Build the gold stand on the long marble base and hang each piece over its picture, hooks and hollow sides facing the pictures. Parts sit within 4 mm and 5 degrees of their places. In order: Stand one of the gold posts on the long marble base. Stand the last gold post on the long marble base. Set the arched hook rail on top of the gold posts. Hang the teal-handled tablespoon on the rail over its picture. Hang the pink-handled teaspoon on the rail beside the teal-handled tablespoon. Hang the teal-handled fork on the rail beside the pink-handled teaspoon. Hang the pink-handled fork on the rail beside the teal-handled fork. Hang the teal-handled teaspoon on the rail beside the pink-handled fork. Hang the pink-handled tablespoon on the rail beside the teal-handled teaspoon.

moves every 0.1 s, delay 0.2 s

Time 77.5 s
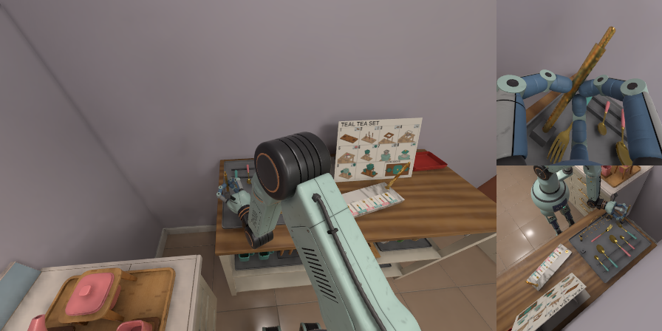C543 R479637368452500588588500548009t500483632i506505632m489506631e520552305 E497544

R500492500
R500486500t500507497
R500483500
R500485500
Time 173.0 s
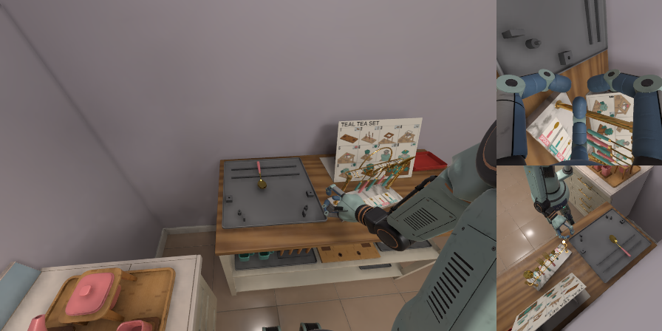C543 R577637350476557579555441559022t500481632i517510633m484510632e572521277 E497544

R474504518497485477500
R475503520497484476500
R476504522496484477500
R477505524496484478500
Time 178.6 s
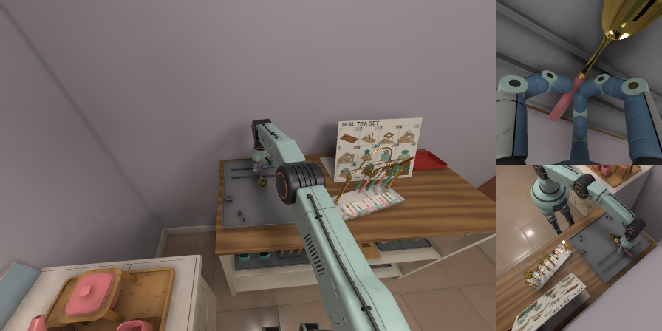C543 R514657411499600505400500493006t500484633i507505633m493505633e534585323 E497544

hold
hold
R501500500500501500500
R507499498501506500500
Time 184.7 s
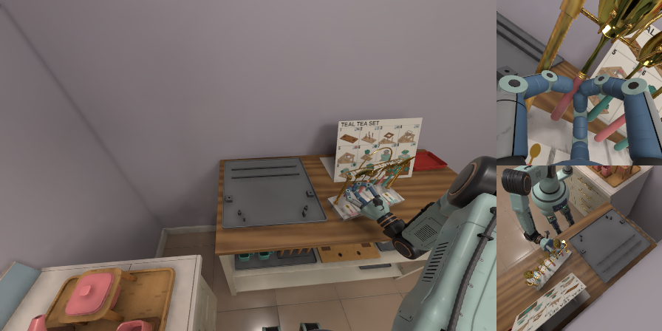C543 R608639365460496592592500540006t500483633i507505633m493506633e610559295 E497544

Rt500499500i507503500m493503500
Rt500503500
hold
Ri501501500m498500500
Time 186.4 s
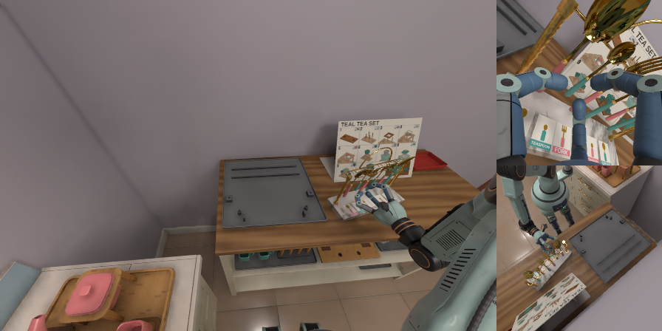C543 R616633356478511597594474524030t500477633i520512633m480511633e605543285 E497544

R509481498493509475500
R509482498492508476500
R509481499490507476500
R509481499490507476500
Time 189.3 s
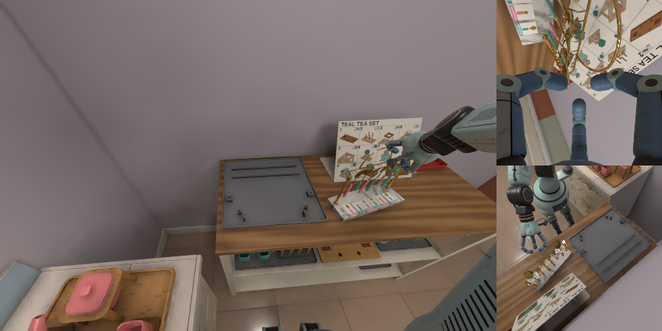C543 R633595365527577557504440580030t500477633i520512633m480511633e567514264 E497544

R497499518503475510500
R497499515504478509500
R498500511504484506500
R499501507504491503500
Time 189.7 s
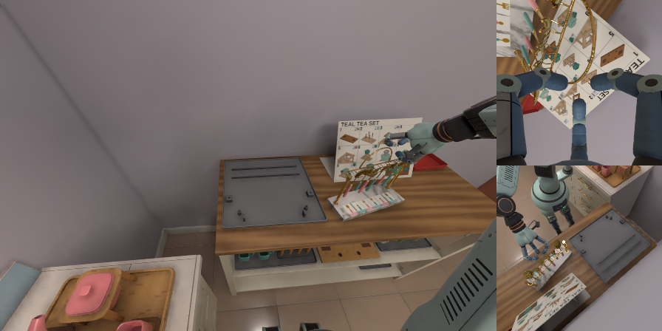C543 R631594374493580560484440578030t500477633i520512633m480511633e578520273 E497544

hold
hold
R500500499500500501500
hold
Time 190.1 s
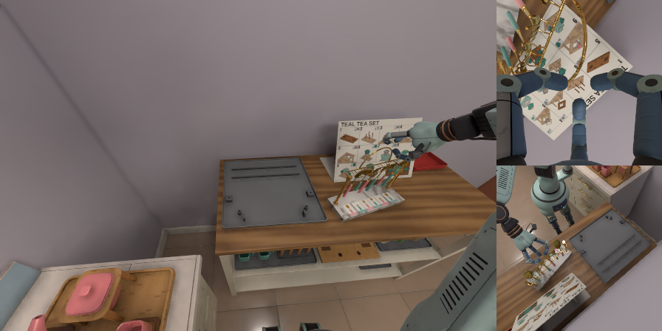C543 R630594376482577562478436573030t500477633i520512633m480511633e584524277 E497544

hold
hold
R499504503
R498508506
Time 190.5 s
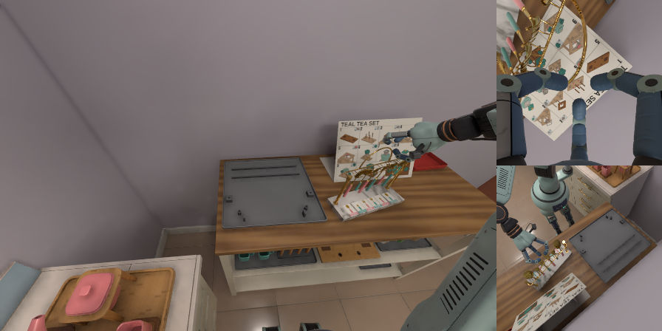C543 R630594376481576562478436573030t500477633i520512633m480511633e584524277 E497544

R498512509
R497515511
R497517512
R498515510500500499500
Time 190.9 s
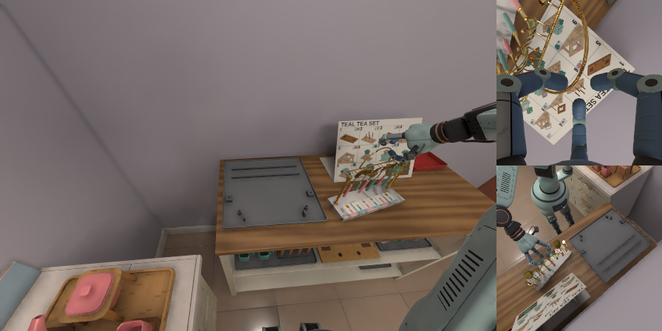C543 R630598379481577562478436573030t500477633i520512633m480511633e585526278 E497544

R500510503
R501506496
R502502492
R502501492
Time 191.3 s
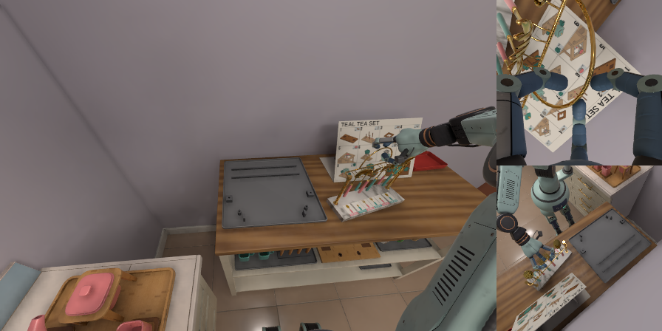C543 R629603382482577562477436573030t500477633i520512633m480511633e586528281 E497544

R503500492
R503500493
R502500495
R500500497
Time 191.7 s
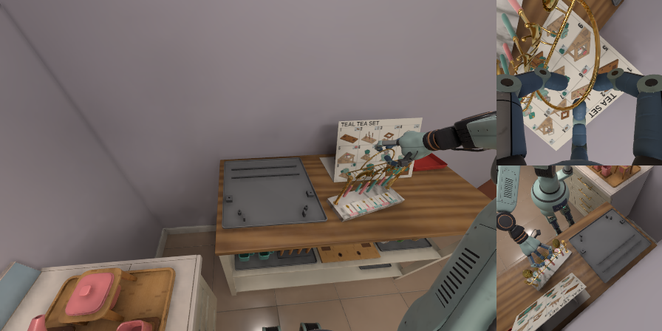C543 R630604378482577562478436573030t500477633i520512633m480512633e586527280 E497544

hold
R499500502
R499500504
R499500504
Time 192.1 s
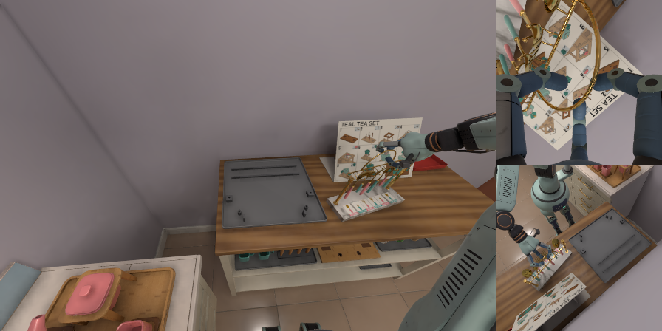C543 R630604377482577562478436573030t500477633i520512633m480512633e586526279 E497544

R499500504
R499500504t500495500i505502500m496502500
R499499504t500493500i507503499m493504499
R499498503
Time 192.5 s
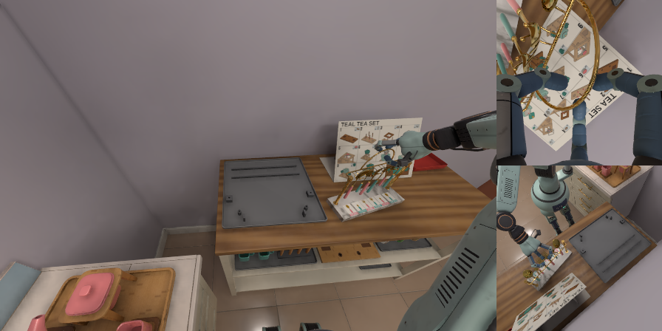C543 R630604379482577562478436573030t500477633i520512633m480512633e586527280 E497544

R500494500m496502500
R501488496
R504480488
R506473480
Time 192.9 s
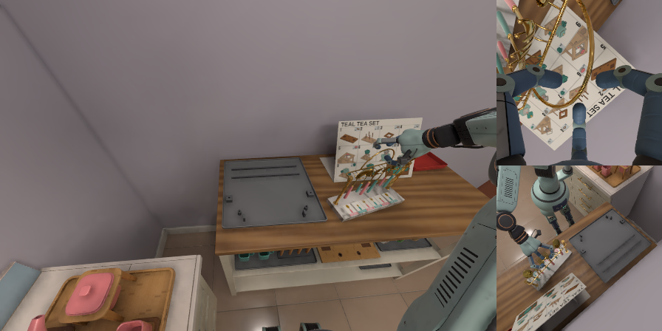C543 R629602380482577562477436573044t500470633i526515632m474515632e586527280 E497544

R506471476
R506472478
R505478483
R504486489
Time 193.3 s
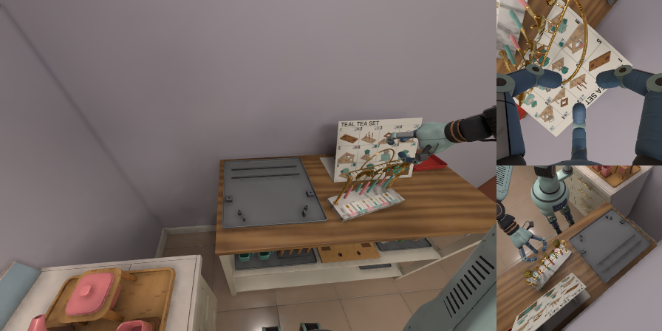C543 R632591371482577562477436573045t500470633i526515632m473515633e583523274 E497544

R502493495
hold
hold
hold
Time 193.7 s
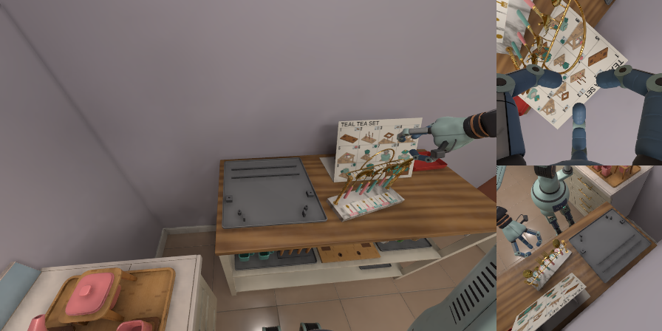C543 R633585367482577562478436573045t500470633i526515632m473515633e582520271 E497544

hold
hold
hold
hold
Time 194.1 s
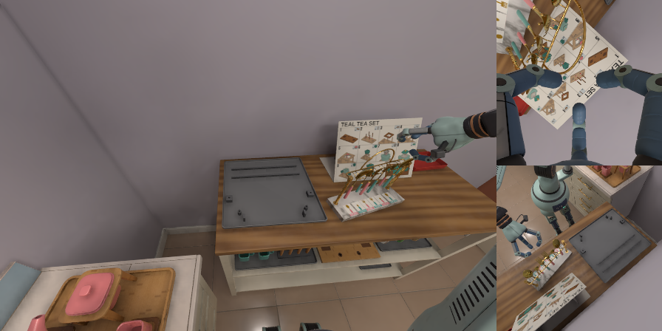C543 R633585367482577562478436573045t500470633i526515632m473515633e582521271 E497544

hold
hold
hold
hold
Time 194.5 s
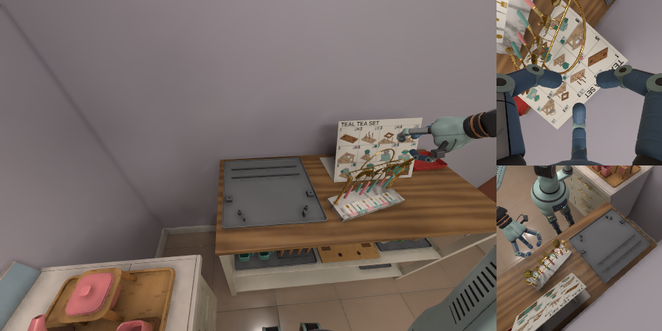C543 R633585367482577562478436573045t500470633i526515632m473515633e582521271 E497544

done
